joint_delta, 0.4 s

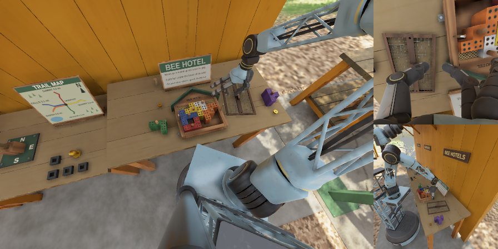R joints 29 27 52 119 -23 51 -74, 558 131 147, -10 1 -100, -34 94 5, 30, tips 0 -28 176, 30 124 157, 0 26 178, -30 125 157. Torso joints 451. Base. Camera -4 224 760, 39 14 -91, 34 -94 0

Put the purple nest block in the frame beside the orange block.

R571526482462474508390499t500500500i500500501m500500499r500501500 B500500500
